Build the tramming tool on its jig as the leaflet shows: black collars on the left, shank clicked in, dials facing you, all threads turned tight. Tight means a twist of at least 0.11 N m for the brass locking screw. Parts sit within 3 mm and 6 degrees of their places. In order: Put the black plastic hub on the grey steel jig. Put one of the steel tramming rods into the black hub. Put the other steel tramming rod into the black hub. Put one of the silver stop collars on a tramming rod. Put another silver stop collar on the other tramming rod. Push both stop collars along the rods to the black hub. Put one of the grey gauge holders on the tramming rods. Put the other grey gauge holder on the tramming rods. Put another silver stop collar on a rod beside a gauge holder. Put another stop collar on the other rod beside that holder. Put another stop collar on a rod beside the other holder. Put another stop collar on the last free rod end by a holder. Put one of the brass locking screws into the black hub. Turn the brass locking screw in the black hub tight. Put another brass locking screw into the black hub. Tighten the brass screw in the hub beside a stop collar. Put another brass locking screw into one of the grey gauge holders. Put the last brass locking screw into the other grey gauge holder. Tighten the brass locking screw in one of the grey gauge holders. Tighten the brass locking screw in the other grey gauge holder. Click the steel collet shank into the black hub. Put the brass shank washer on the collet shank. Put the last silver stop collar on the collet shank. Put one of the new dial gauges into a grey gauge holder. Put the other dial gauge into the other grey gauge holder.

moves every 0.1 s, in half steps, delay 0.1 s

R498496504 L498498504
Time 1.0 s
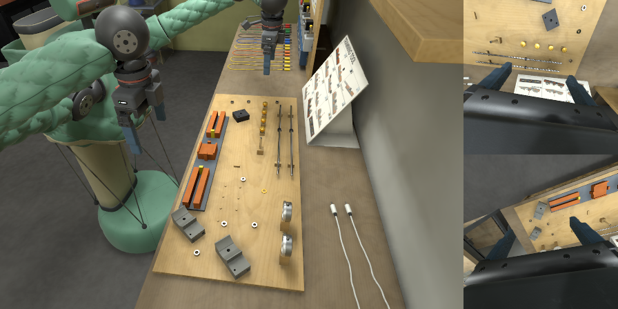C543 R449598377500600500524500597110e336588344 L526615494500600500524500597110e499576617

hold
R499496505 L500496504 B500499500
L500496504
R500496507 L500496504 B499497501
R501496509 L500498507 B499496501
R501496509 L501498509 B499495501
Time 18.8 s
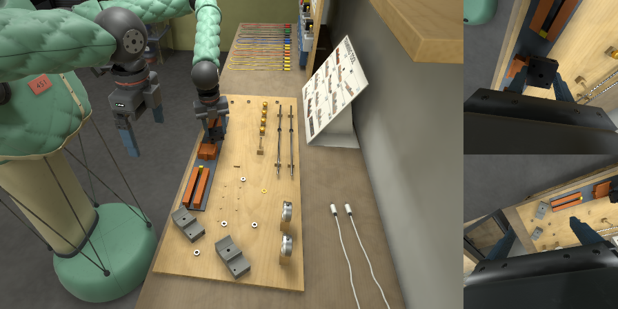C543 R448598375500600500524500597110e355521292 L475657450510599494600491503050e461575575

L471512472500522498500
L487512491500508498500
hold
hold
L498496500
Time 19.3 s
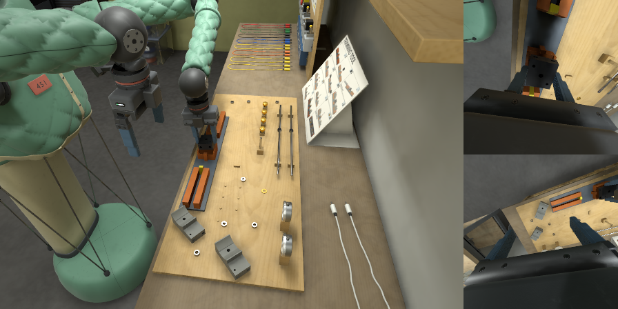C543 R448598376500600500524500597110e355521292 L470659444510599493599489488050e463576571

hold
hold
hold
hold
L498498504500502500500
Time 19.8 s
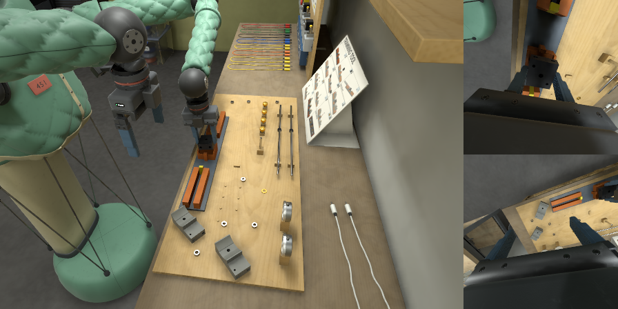C543 R448598375500600500524500597110e355521292 L470659444510599493599489488050e463576571

L499498506
hold
hold
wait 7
L496498502
L496504500
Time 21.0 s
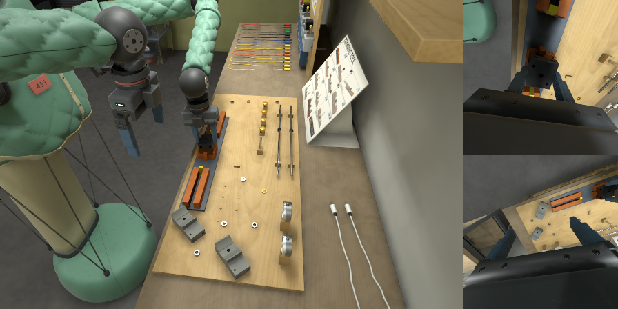C543 R448598375500600500524500597110e355521292 L470659445510599493599489487050e463576572

L496508500500500502500
L496510500
L496508502
L496506502
L496500504
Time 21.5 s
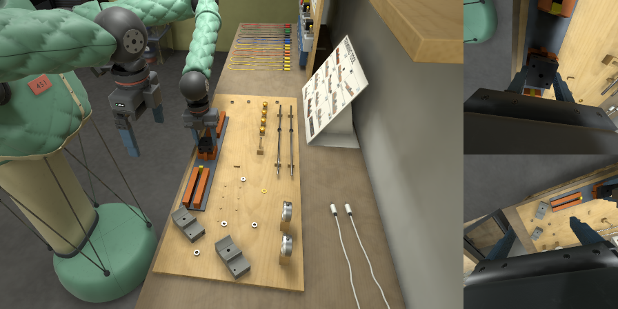C543 R448598375500600500524500597110e355521292 L470662444509599493599490487050e463578571

L497498506502500502500
L496500504505500506500
L498502502507500511500
L498504502509500513500
L498504502509500511500
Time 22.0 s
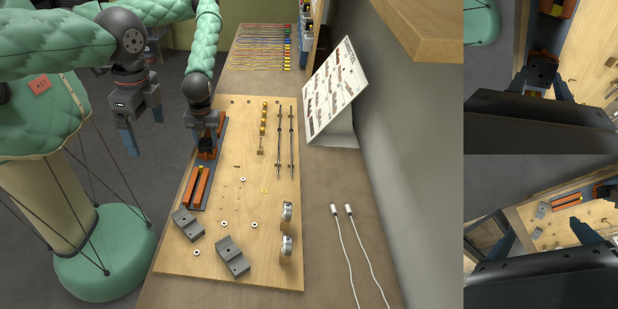C543 R448598375500600500524500597110e355521292 L470663445502600499599498486050e464578569

L498506500505500506500
L498508500e505506488
hold
hold
hold
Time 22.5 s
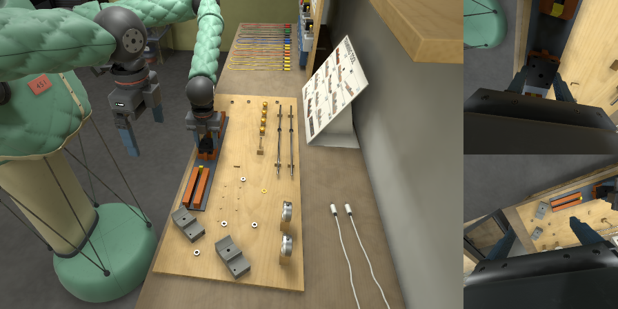C543 R448598375500600500524500597110e355521292 L470664445500600500599500486050e465578567

hold
L498498502
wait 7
L498498502500500500512
hold
hold
hold
hold
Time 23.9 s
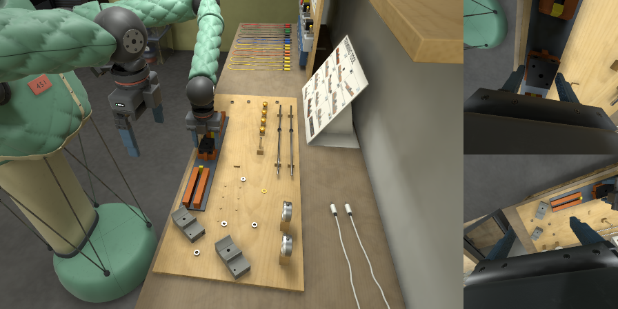C543 R448598375500600500524500597110e355521292 L470664445500600500599500486062e465578567

L498496502
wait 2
R499500506500504500492 L498494502
R508520519500520500500e541518504 L498472502
R515544537500542500484e567532506 L503452506500500500496
R525566552500572500500 L530456519
R527572556500592498484 L564476536498500500486
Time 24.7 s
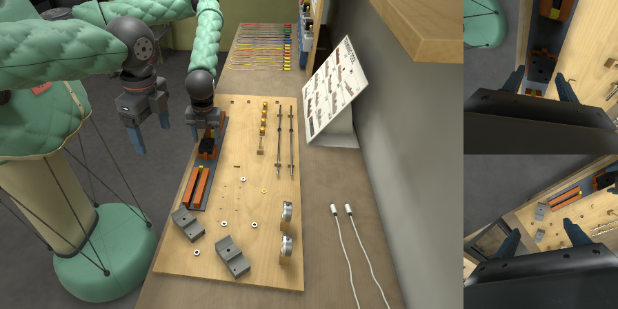C543 R451606381499600500551500586086e365524294 L472657446500600500599500486058e464575569

R525566554498602498500e575472554 L597492556
R521558550500608498484e567466556 L621500569500498500484e487512535
R516546541500608498500e559466555 L627506575e490512527
R513544535500608498484e557470555 L627508573500500498494e494516519
R513542531502606498500e558472559 L629508571e497520510
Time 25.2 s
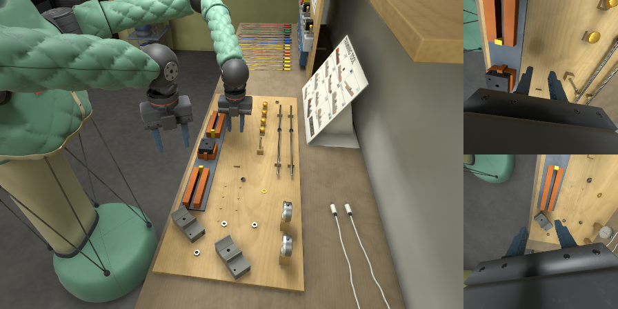C543 R457623394500600499600500501038e379515307 L505658464499600499599500487026e460577579

R515542533502610498492e558470565 L633508572e500522502
R515540533500608500500e560472569 L631508572e505520491
R515544537500608500500e563474577 L625512571e509524485
R518546539500608498500e568474582 L600518557e510526479
R520550540500606498500e570478590 L566524538e512526477
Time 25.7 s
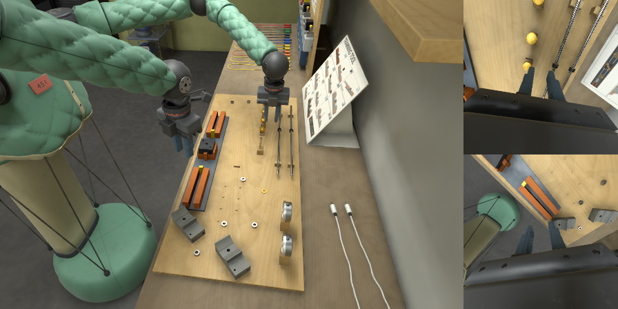C543 R462635403500600500557500418030e391505325 L535662480499600499599501487026e460581580

R520558544500604498500e580496589 L532516519
R523568550500598498500e587522576
R522568548500584500500e587550548
R520560544502564500500e578568523
R512536525502536498500e551556503
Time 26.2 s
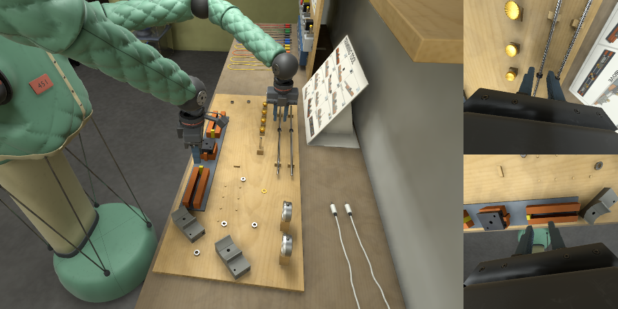C543 R468652415499600500489500401030e409509341 L538664482500600499599500487026e460582579

R503510508
R496498500
R496496500500500500500
hold
R498498498
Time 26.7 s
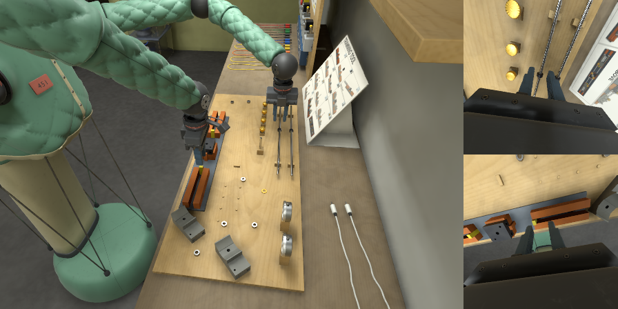C543 R468652415500600500486500401030e411511341 L538664482500600499599500487026e460582580

R498498498
hold
L496496496
R496494496 L495494494
R496494496 L497496494
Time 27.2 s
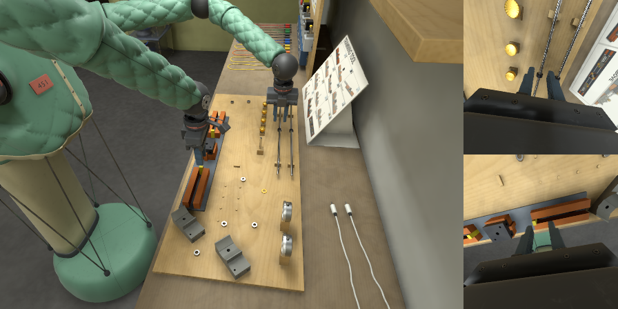C543 R468652415500600500486500401030e410511341 L538664481500600499599500487026e460582579

L498496496
hold
L498496498
hold
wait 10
L498514500
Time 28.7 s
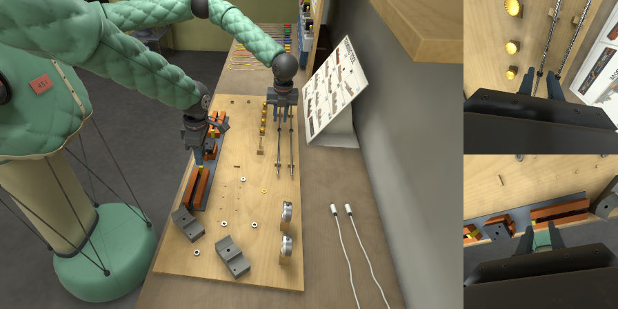C543 R468652415500600500486500401030e410511340 L538664481500600499599500487026e460582579

L500532502502502500500
L500542500
L500536498
L498520500
L498506500
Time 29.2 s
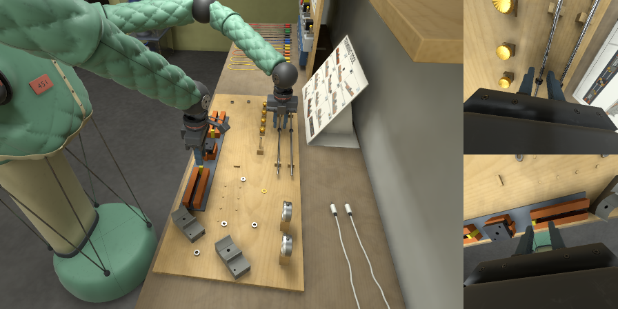C543 R468652415500600500486500401030e410511340 L538673481500600500599500486026e461586578

L498496500
hold
L498496500500500500474
hold
hold
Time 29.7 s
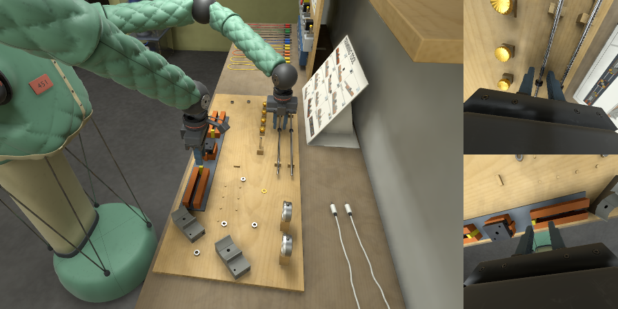C543 R468652415500600500486500401030e410511340 L538673481500600500599500486012e461586578

hold
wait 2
L498472498
L496446498e507482485
L490420503e500468498
L477414512e493470513
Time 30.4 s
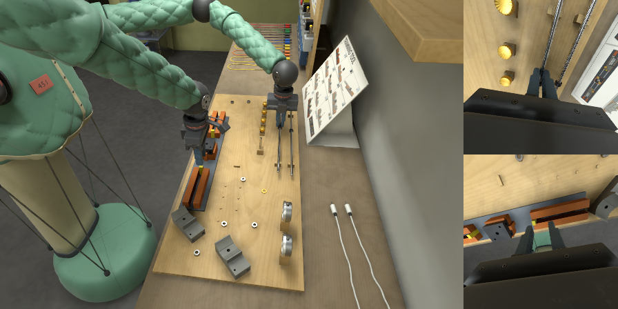C543 R468652415500600500486500401030e410511340 L538667481500600501599500486008e460582579

L447420533e478474544
L413438558e460476574
L392464574e448488591
L384482577e444498589
L382494577e440506588
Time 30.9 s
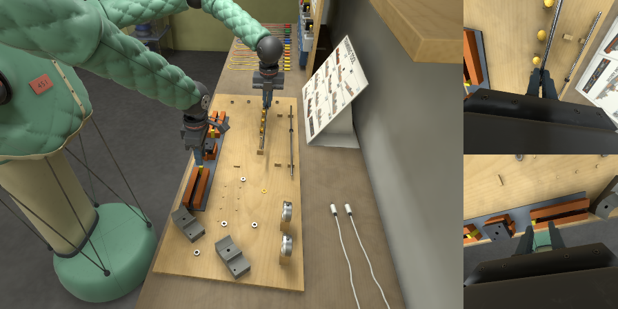C543 R468652415500600500486500401030e410511340 L520652494501600500599499486008e447575601

L384498575e434510588
L384504575e431512583
L386512573e429514579
L405532561
L432548544
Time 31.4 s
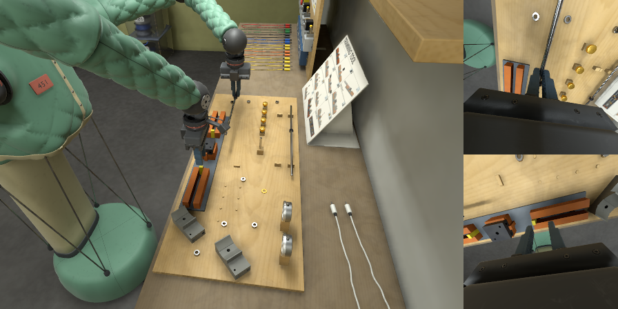C543 R468652415500600500486500401030e410511340 L491654513501600500599499486008e428577623

L460556524
L483550508
L496530500
hold
hold
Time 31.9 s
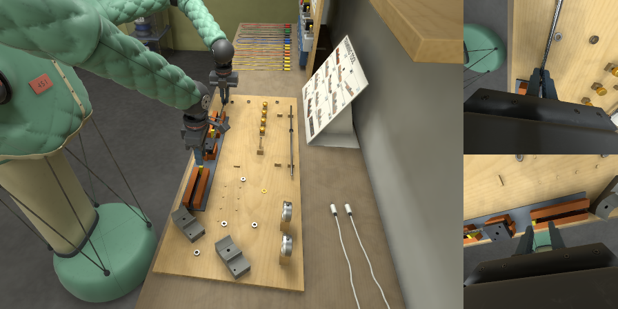C543 R469652415500600500486500401030e410511340 L484665518500600500599500486008e425582626

hold
hold
hold
R498498498
hold
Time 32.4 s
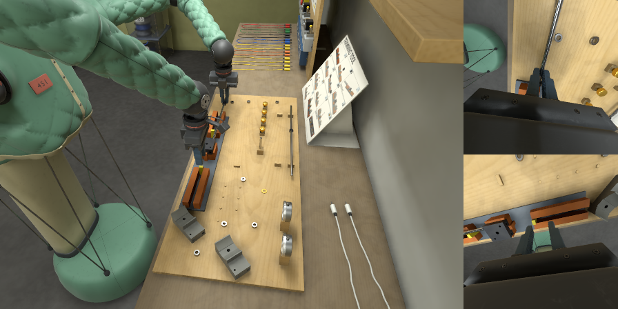C543 R468652415500600500486500401030e410511340 L484665518500600500599500486008e425582626

hold
hold
hold
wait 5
L497496494
L497496490
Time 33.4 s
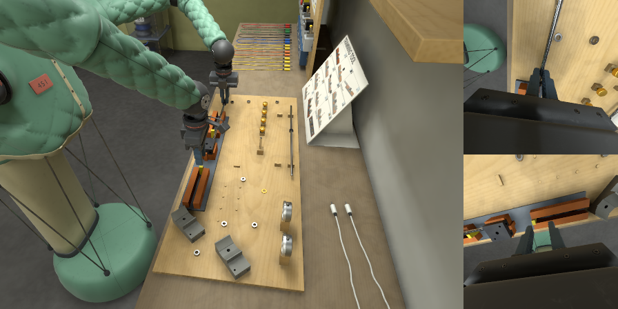C543 R468652415500600500486500401030e410511340 L484665518500600500599500486008e425582626

L497498486
L497496486
L497496486
L497496486
L497496488
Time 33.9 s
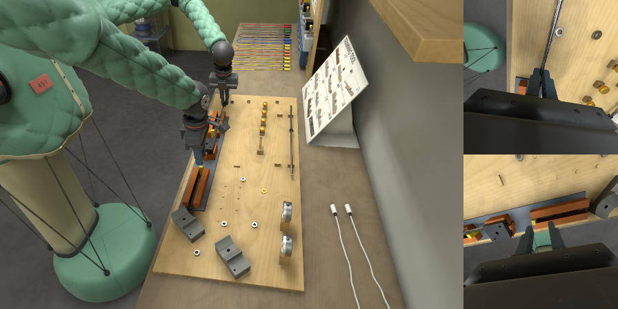C543 R468652415500600500486500401030e410511340 L484665515500600500599500486008e427582624

hold
hold
hold
L494496478e522498478
L490498457498500502500e537496463
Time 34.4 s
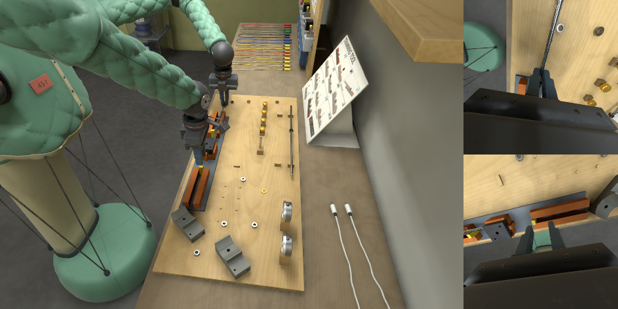C543 R468652415500600500486500401030e410511340 L484665514500600500599500486008e429582623

L488496435499500506500
L488496429501500512500
L485496423505500530500
L485494425506500548500
L485492423507500554500e579514396
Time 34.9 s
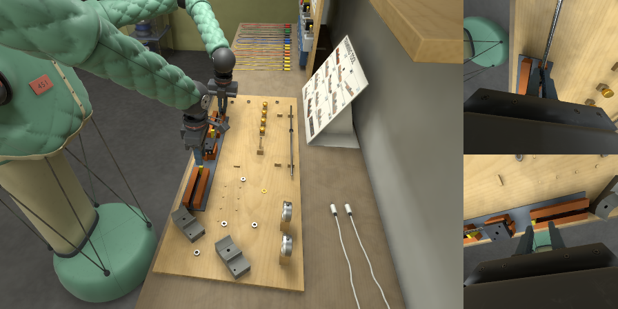C543 R468652415500600500486500401030e410512340 L481665496480598503597520486008e443582607

L487492425506500548500e571514397
L487492425503500530500
L485494423501500516500
L485494423
L487494423e536508431
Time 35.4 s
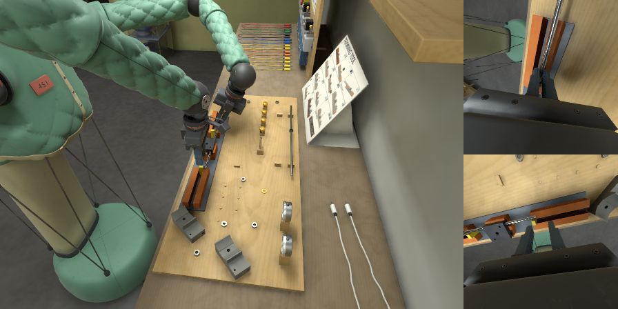C543 R468652415500600500486500401030e410511340 L478665478456590507589544487008e456584587

L489496425e532508435
Re516514501 L487496427e530508433
L488500435e526510437
L491504447
L495496470
